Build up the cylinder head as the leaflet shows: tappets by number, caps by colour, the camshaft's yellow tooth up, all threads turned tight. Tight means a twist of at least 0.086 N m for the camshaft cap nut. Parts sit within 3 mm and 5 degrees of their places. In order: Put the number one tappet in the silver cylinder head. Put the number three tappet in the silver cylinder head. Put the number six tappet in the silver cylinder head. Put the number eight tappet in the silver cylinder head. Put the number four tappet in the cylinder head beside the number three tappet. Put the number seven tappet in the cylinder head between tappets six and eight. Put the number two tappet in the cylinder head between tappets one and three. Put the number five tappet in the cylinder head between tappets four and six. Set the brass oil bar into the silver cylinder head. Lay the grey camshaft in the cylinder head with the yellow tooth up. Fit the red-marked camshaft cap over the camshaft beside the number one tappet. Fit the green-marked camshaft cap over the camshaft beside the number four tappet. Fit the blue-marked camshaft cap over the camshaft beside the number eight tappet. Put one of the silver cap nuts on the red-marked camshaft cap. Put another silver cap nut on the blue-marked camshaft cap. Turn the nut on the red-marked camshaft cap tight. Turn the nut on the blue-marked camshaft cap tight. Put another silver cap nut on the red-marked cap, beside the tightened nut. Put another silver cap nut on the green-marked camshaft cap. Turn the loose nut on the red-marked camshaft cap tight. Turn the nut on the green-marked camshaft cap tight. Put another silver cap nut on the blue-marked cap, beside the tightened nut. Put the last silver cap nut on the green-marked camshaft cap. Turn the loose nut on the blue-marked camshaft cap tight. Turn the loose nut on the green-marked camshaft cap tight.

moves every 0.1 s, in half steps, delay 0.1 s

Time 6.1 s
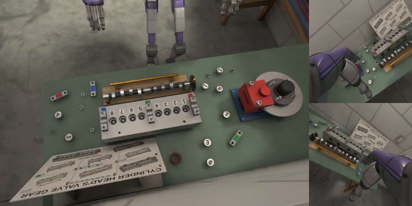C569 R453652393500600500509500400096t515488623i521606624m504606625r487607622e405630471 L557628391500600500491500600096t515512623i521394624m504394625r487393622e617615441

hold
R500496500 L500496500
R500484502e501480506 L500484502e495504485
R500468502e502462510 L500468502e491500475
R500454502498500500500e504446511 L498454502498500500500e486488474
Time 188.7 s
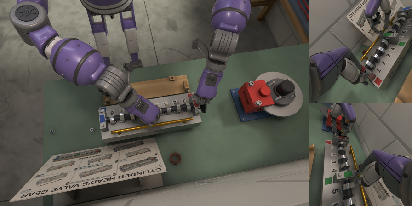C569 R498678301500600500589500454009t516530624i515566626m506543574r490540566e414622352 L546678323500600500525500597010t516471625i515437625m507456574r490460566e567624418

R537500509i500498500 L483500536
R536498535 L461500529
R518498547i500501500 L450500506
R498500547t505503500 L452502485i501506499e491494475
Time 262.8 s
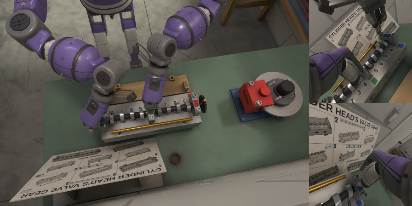C569 R458676294499600500437500423017t516525625i514571623m507543574r490540566e408629352 L499678317500600500515500599009t515470624i515436625m506457573r490460566e553634398

L500500498502462500500
L500498498500460500500e484496481
L498500500500462500500
R500500500 L500500500500462498500
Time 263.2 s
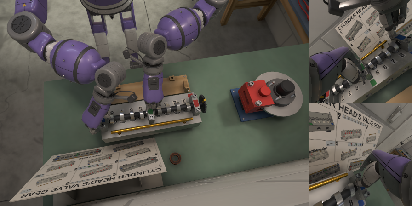C569 R458680294499600500437500422016t515526625i514571623m507543574r490540566e408631352 L499678317500600500486500599009t515470624i515436625m506457574r490460566e550635394

L500500500500462498500
L500500500500460500500
L498500500500460500500
L500504500500468500500
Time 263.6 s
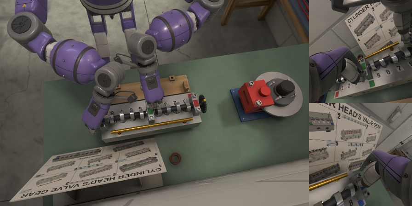C569 R458679294499600500437500422016t515526625i514571623m507543574r490540566e408631352 L499678317500600500460500592009t515470624i515436625m506457574r490460566e546635390

L500510500
L500512500
L500506500
L500502500500500500500
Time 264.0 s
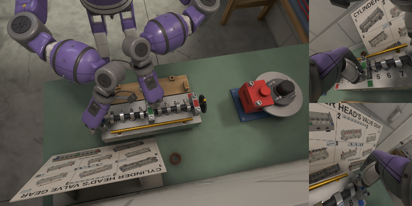C569 R458680294499600500437500422016t515526625i514571623m507543574r490540566e408631352 L499680317500600500447500585009t515470624i515436625m506457574r490460566e543637388

Rt500504500i498504500 Lt500497500i500503500
Rt500507500i498502500 Lt500495500i501505500
Lt500495500
Rt500506499i499500499 Lt500495500i501505500
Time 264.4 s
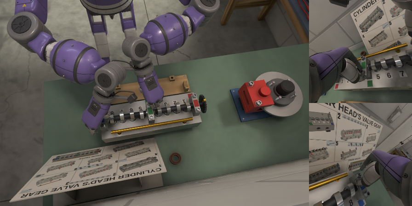C569 R458680294499600500437500422014t515529625i514573624m507544574r490540566e408631352 L499680317500600500447500585006t515468625i515438625m506457574r490460566e543637388

Rt500506499 Lt500500499i500505500
Ri499500500 Lt500498499i500501499
Rt500499500i499506500 Lt502481493i503516493m500500499r500500498
Rt501509497i500495499m500500499r500500499 L500500500t504465484i506531483m500500497r500500497
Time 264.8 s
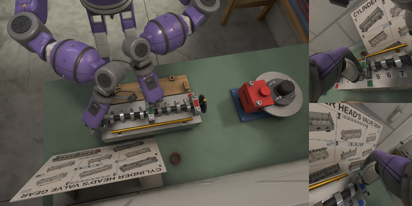C569 R458680294499600500437500422009t515535624i514574623m507544574r490540566e408631352 L499680317500600500447500585003t515467624i516441626m506457574r490460566e543637388

Rt503524489i502478494m500500497r500500497 Lt506456475i508539475r500500497
Rt505537480i505463487 Lt506458475m500500497r500500497
Rt506538477i505469486m500500497r500500497 Lm500500497r500500497
Rt506537478i500474488m500500497r500500497 Lt506459476m500500497r500500497
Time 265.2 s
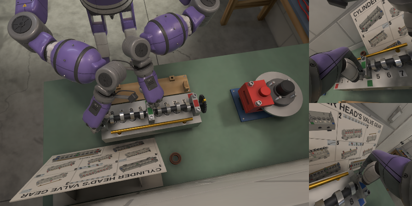C569 R458680295499600500438500422000t515540622i520561621m507544572r490540563e408631352 L499680317500600500447500585000t515463624i516442625m506456571r490460563e543637388

Rt507531482i497490496m500500497 Lm500500497r500500497
R488506492500510500500t508527484i498489496m500500497r500501497 L502498498502510500500
R488506492500520500500t503487505i493520508m500500505r500500505 L502498498502520500500m500500497r500499497e514490509
R491506494500526502500i492518508r500500506 L502498498500524500500
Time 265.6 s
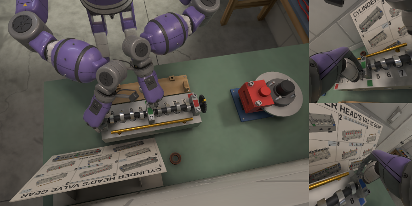C569 R459679295500600500436500423000t512549620i522548618m507544568r490540560e409631352 L499680317500600500449500586000t515463624i516442625m506456567r490460559e543637388

R491506494500526502500i493514506 L500498498500524500500m500500497
R496512501500526500500i496508504 L500498498500526500500t507459476r500499499
R498510500500524500500i500499501 L502498498500526500500
R500504498500518500500i501496500 L500498498500526500500m500499498r500498499
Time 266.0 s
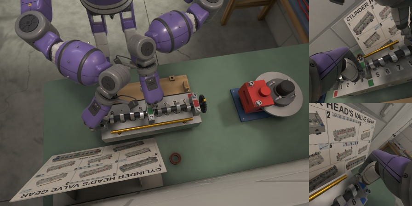C569 R458679294500600500423500436003t513535624i515563625m507544574r490540566e414631353 L499680317500600501465499594000t515463624i516442625m506456564r490458557e546636391

R500500498500512500500i500495500 L500498498500526500500
Rt502509498i501493498 L500498498500526500500
Rt504526490i504478491m500500498r500500498 L500498498500524500500
Rt506539479i507465480m500500497r500500497 L500498498500526500500
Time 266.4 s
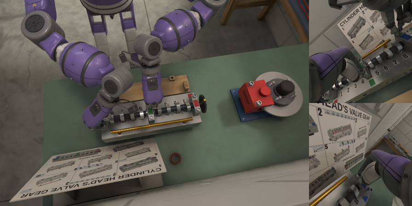C569 R458680294500600500418500443003t514535625i515560626m507544574r490540566e418631353 L499680317501600501482500598000t516463624i516442625m506455562r490457556e549636394

Rt506533484i504472485m500500497 L500498498500526502500
Rt508534482i504469482m500500497r500500497 L500498498500526502500e513492512
Rt511538479i506465479m500500497r500500497 L500498498498524500500
Rt511538478m500500497 L498498498498526500500
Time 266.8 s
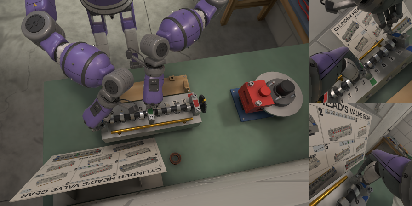C569 R458680294500600500418500443000t511538624i517558625m507544570r490540563e418631353 L499680317500600501500499600000t518464624i516443625m506455562r490457556e551635396

Rt512541475i507463477m500500497r500501497 L498498498500526500500t502459476
Rm500500497 L498498498500526500500
Rm500500497r500501497 L498498498500526500500
Rm500500497 L498498498500526502500
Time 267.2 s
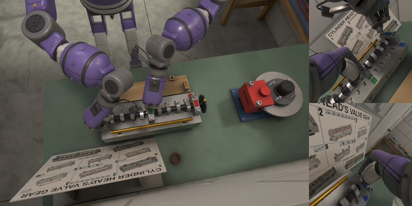C569 R458680294500600500418500443000t511538623i517558625m507544566r490541559e418631353 L499680316501600500518500598000t519463624i516443625m506455562r490457556e553635397

L498498498500524502500
Rt513541475m500501498r500501498 L498498500500518500500t500459476i509539474
L496498501500512500500
hold
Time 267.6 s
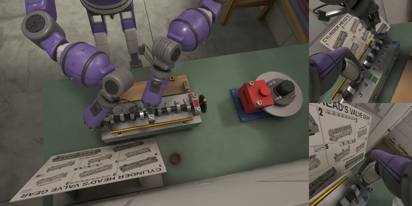C569 R458680294500600500418500443000t511538623i517558625m507544563r490542557e418631353 L499680316500600500534500594000t520463624i516442625m506455562r490457556e554635398

Lt498460476
hold
hold
Rt514541475r500501500
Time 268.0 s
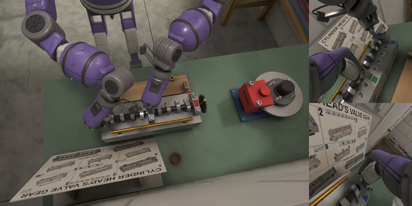C569 R458680294500600500418500443000t511538623i517558625m507545563r490543555e418631353 L499680316500600500536500593000t520463624i516442625m506455562r490457556e554635398

hold
hold
Lt497460476i509540473
hold
Rt515542474i508463477
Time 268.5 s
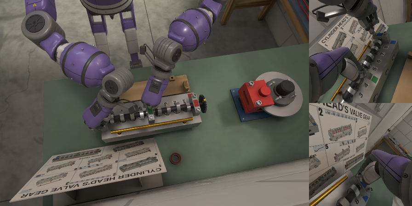C569 R458680294500600500418500443000t511538624i517558625m507545563r490544555e418631353 L499680316500600500536500593000t519463624i516442625m506455562r490457556e554635398

hold
hold
R498500500500512500500 Lt497460477
R498500500500522500500
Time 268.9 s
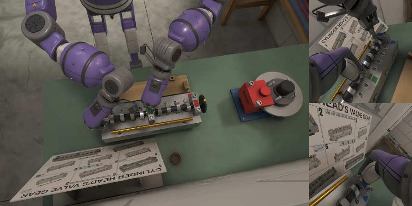C569 R458680294500600500418500443000t512538624i516558625m507545563r490544555e418631353 L499680317500600500536500593000t519463624i516442625m506455562r490457556e554635398

R500500500500518500500
L498498498500502500500
hold
hold
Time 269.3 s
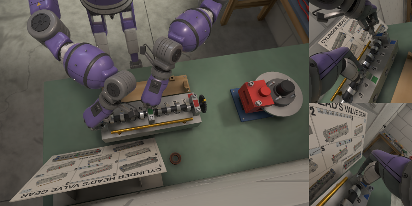C569 R458680294500600500412500452000t510538623i516558625m507545563r490544555e422631354 L499680316500600500536500593000t518463624i516442625m506455562r490457556e554635398

Rt517542474i508464478
hold
Lt496460477i508541473
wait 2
Rt518542473 L500500500
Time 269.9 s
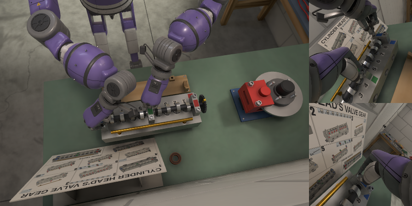C569 R458680294500600500413500451000t511538623i516558625m507545563r490544555e422631354 L499680317500600500536500593000t517463624i516442625m506455562r490457556e554635398

hold
hold
hold
hold
